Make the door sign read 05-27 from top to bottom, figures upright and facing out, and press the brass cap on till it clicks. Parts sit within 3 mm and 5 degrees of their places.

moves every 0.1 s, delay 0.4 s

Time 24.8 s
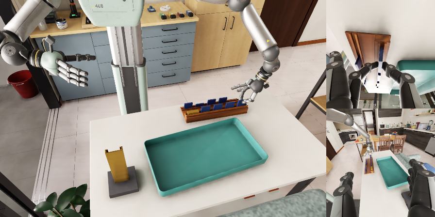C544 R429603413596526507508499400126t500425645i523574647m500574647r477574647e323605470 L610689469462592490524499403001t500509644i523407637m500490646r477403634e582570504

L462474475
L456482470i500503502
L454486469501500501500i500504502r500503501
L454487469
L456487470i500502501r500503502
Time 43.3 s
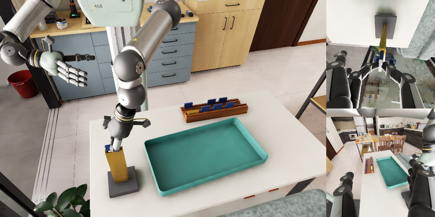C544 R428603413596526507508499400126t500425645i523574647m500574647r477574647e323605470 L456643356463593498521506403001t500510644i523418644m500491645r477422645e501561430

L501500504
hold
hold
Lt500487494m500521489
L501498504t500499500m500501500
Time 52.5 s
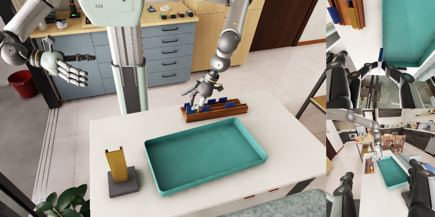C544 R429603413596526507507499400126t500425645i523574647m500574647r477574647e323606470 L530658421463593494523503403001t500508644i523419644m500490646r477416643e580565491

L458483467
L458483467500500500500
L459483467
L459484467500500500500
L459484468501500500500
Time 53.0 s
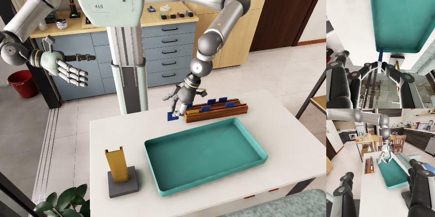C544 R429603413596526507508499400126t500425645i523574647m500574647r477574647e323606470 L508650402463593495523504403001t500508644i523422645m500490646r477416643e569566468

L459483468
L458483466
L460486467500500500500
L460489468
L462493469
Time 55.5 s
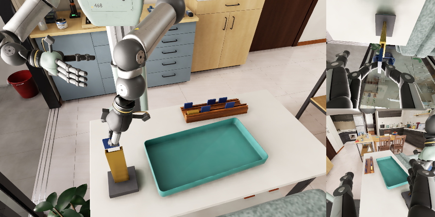C544 R428603413596526507508499400126t500425645i523574647m500574647r477574647e323605470 L456635356462593497523506403001t500508644i523423645m500490646r477416643e504557430

L501507504e494504500
L502507504500500500500m500539472e495504499
L502509504
L501511504
L501510504
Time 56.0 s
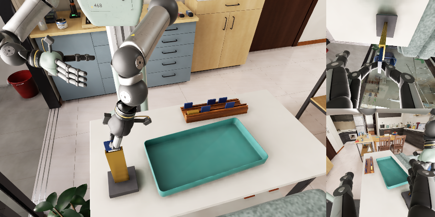C544 R428603412596526507508499400126t500425645i523574647m500574647r477574647e323605470 L457639356461592500522509403001t500508644i523423645m500490646r477416643e498559430

L501508504
L501504504
hold
L501499504
hold
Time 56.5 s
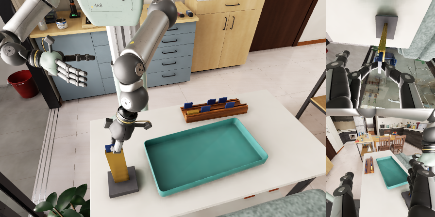C544 R428603413596526507508499400126t500425645i523574647m500574647r477574647e323605470 L457644356461592500522509403001t500508644i523423645m500490646r477416643e498561430

Lt500482491m500532481r500496498
Lt500494497m500512495r500499499
L501498504t500501500m500500501r500501500
Lm500499500r500501501
Lr500503502
Lt500500499m500500499
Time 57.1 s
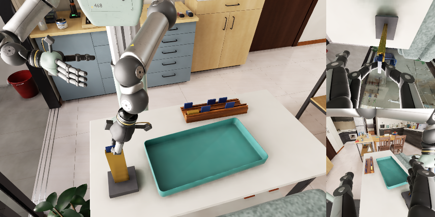C544 R428603413596526507508499400126t500425645i523574647m500574647r477574647e323605470 L457646356461592500522509403002t500509644i523423645m500490646r477415642e497562430

Lt500504500i500495498m500498499r500497498
Lt500509500i500489494m500494499r500490494
Lt500511501i500486492m500493500
Lt500507501i500484489m500496501r500490493
Li500487491r500492494
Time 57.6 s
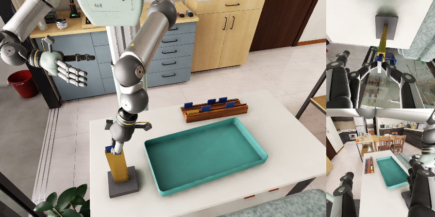C544 R428603413596526507508499400126t500425645i523574647m500574647r477574647e323605470 L457646356461592500522509403006t500511644i523422645m500487646r477418644e497562430

L503497505i500490492r500492494
L505494508i500493495r500493494
L512488514r500495495
L519485522i500498498r500497497
L528492530r500496496
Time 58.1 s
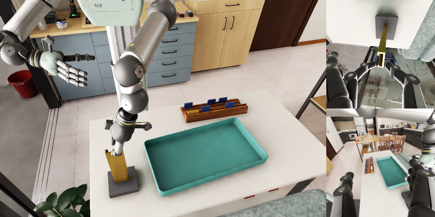C544 R428603413596526507508499400126t500425645i523574647m500574647r477574647e323605470 L457645356461592500522509403021t500520645i523403634m500481647r477404635e497562430

L533502536500500500500i500500499r500498498
L535508539i500496496
L535511540499501500500i500496496
L535512540r500495495
L536512540
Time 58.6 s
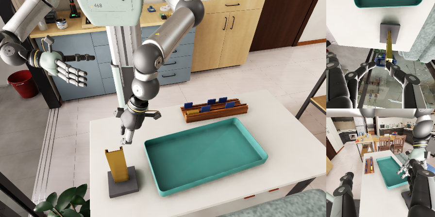C544 R428603413596526507508499400126t500425645i523574647m500574647r477574647e323605470 L467641366461592499523509403021t500520645i523401632m500481647r477401633e520561433

L536511540500500500500
L536512540
L537512540499500500500i500496496
L536512539
L536512539
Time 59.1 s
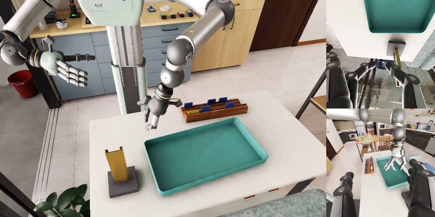C544 R429603413596526507508499400126t500425645i523574647m500574647r477574647e323605470 L486648388462592498522507403021t500520645i523401633m500481647r477402633e550566448

L536512539i500496496
L536512539499500500500
L536512540
L536512540i500496496
L536512540499501499500
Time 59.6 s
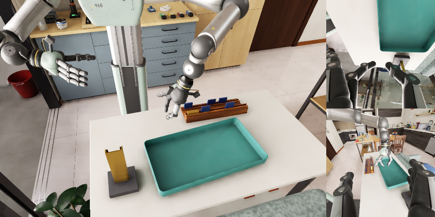C544 R429603413596526507508498400126t500425645i523574647m500574647r477574647e323605470 L506655409462592496523505403021t500520645i523402633m500481647r477402633e569568470

L536512540
L536512539499500500500
L536512539i500496496
L536512540
L535511539499500499500
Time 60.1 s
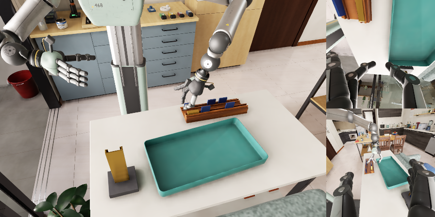C544 R429603413596526507508498400126t500425645i523574647m500574647r477574647e323605470 L525662431463593495522503402021t500520645i523402633m500481647r477402633e581565494

L536512539
L535512539499500500500i500496496
L536513540499500500500e500491526
L535514538499500499500
L534516537499500499500
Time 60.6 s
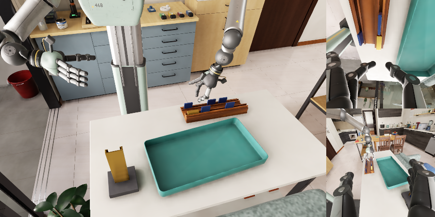C544 R429603413596526507508499400126t500425645i523574647m500574647r477574647e323605470 L545669452463593493522502402021t500520645i523402633m500481647r477402633e584559515

L531523535
L525530528i500496496
L516529519
L509524511
L504516506
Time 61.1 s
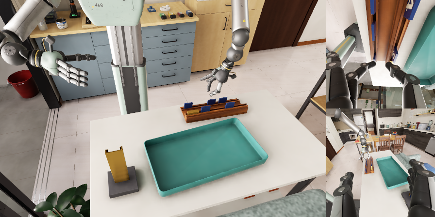C544 R429603413596526507508498400126t500425645i523574647m500574647r477574647e323605470 L564677473463593492522500402021t500520645i523403634m500481647r477402633e584553528

L501508504
Li500496497
hold
hold
Li500496496
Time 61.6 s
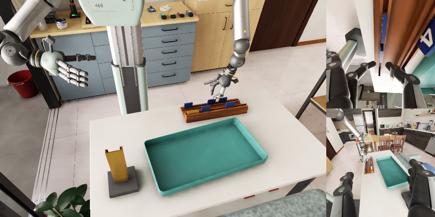C544 R429603412596526507508499400126t500425645i523574647m500574647r477574647e323605470 L571691480463593492522500402021t500520645i523403634m500481647r477402633e584557523

hold
Li500496497
L498499500i500498498
L497499499i500496496
L498499499499500500500i500498498
hold
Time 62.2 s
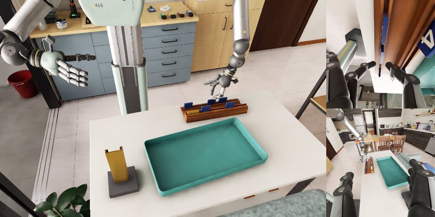C544 R429603413596526507508499400126t500425645i523574647m500574647r477574647e323605470 L571691481463593492522500402021t500520645i523401632m500481647r477402633e584557522

L499499501
hold
hold
L499503501500499500500
L498508501t500499500m500501500
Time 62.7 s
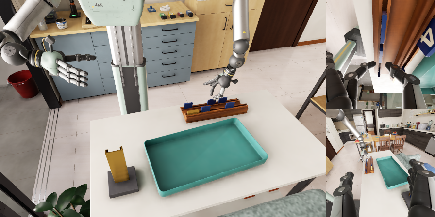C544 R429603413596526507508499400126t500425645i523574647m500574647r477574647e323605470 L571691480463593491522500402021t500520645i523397629m500481647r477402633e584557522

L498512501500499500500t500496500m500504500
L498514500t500495500m500505500
L499512501t500495500m500505500
L499508501t500495500m500505500
L499504501t500495500m500505500
Lt500495500m500505500
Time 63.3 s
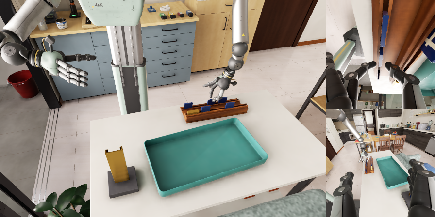C544 R429603413596526507507499400126t500425645i523574647m500574647r477574647e323605470 L571695480463593491523500403018t500519645i523397629m500483647r477402633e584559520

Lt500495500m500506500
Lt500498499i500501501m500504498
Lt500488494i500504504m500521489r500498498
Lt500478487i500506505m500534477r500501500
Lt500473484i500506505m500539472r500504503
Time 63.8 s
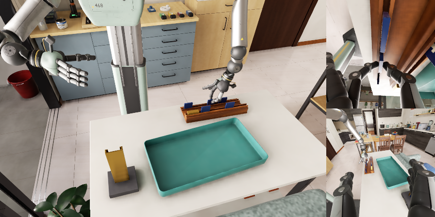C544 R429603413596526507508498400126t500425645i523574647m500574647r477574647e323605470 L570699480463593491524500403006t500512645i523397629m500489647r477402633e584562517

L500496501i500506505r500504503
L500492501i500506505r500503502
L498482500i500507505r500502501
L497471498i500506504
L490465491
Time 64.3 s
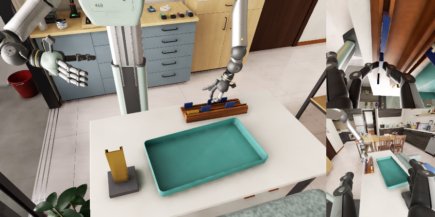C544 R429603413596526507508499400126t500425645i523574647m500574647r477574647e323605470 L570699480463593491523500403001t500510644i523403634m500491646r477408638e584562517

L479464481501500500500i500505503r500497498e500491514
L471469471e499499504
L465476464i500505503
L463481462501500501500
L463482462501501501500
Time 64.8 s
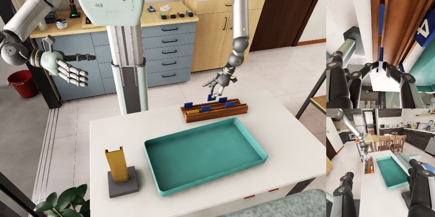C544 R429603413596526507508498400126t500425645i523574647m500574647r477574647e323605470 L568686477464593491524500403001t500510644i523411640m500491646r477415643e584556524

L463482463501501500500
L462482463501500500500i500502501
L462481462
L463481463501500501500
L463482463
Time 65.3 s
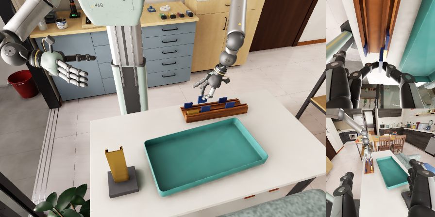C544 R429603412596526507508499400126t500425645i523574647m500574647r477574647e323605470 L549674456463593493523501403001t500510644i523416643m500491646r477414642e584557520

L462482462501500500500
L463482463501500500500
L462481462e485505454
L462481462e483502455
L463482464501500500500
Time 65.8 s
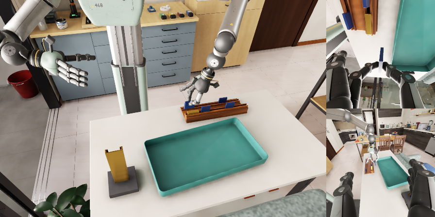C544 R429603413596526507507499400126t500425645i523574647m500574647r477574647e323605470 L529664435463593495523504403001t500510644i523417643m500491646r477414642e583563502

L462482464
L463481463
L463482463501500500500
L463482463
L462481463
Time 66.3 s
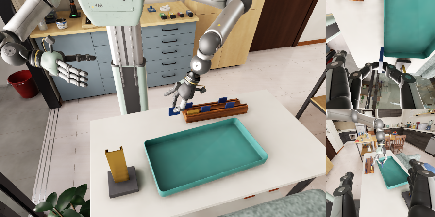C544 R429603413596526507507499400126t500425645i523574647m500574647r477574647e323605470 L510655414462593497523506403001t500510644i523417643m500491646r477414642e575566479

L463482463500501500500
L463482463
L463481463501500501500
L464482463e450486468
L463483463500500500500
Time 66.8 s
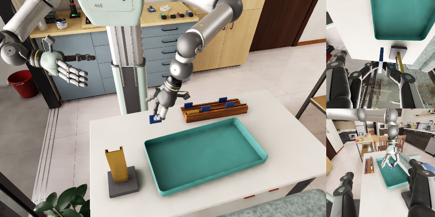C544 R429603413596526507508499400126t500425645i523574647m500574647r477574647e323605470 L490645392462593498523507403001t500510644i523417643m500491646r477414642e559565456

L464487464500500499500
L465492465
L470497470500500500500e429490484
L476500476
L486500484
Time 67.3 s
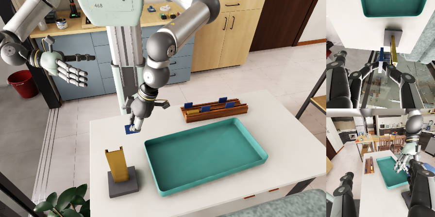C544 R429603413596526507508499400126t500425645i523574647m500574647r477574647e323605470 L470636371461592500522509403001t500510644i523417643m500491646r477414642e533559438

L493500492
L499499498
hold
hold
hold
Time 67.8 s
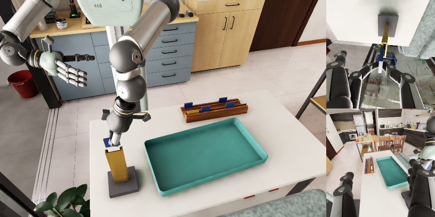C544 R428603412596526507508499400126t500425645i523574647m500574647r477574647e323605470 L456635356461592501521510403001t500510644i523417643m500491646r477414642e500556430

hold
hold
L502509508498499500500
L503509508495497500500
L505504504495498500500
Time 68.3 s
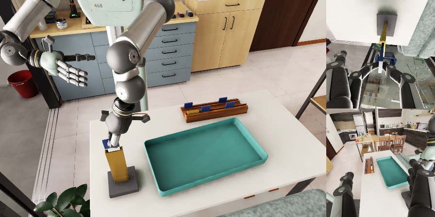C544 R429603413596526507508499400126t500425645i523574647m500574647r477574647e323605470 L456635355461592501522510403001t500510644i523417643m500491646r477414642e495556430

L504504503
L500508503
L498508502
L499509502
L501513503
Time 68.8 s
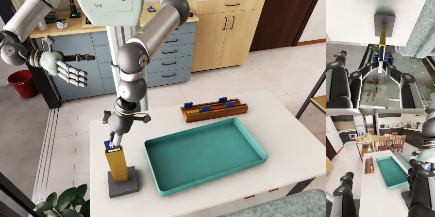C544 R429603413596526507508499400126t500425645i523574647m500574647r477574647e323605470 L457638357462592495524504403001t500510644i523417643m500491646r477414642e507559430

L503514503
L503511502
L504507503
hold
hold
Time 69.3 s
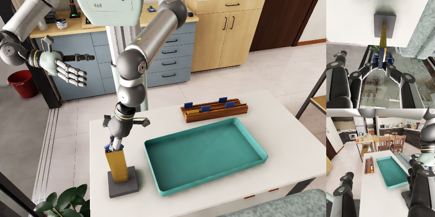C544 R428603413596526507507498400126t500425645i523574647m500574647r477574647e323605470 L456644357462592495524504403001t500510644i523417643m500491646r477414642e506561430

hold
L503500503
L502498503
L500492502
L499486502
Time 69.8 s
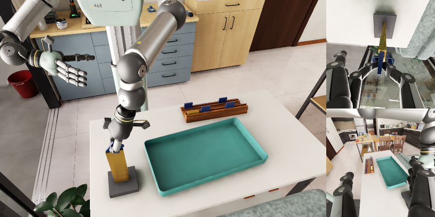C544 R428603413596526507507498400126t500425645i523574647m500574647r477574647e323605470 L456645356462592495524504403001t500510644i523417643m500491646r477414642e505563430

L499481503499500502500
L501481503499500504500
L503488503498501509500
L503496503497501514500
L504500503497501518500
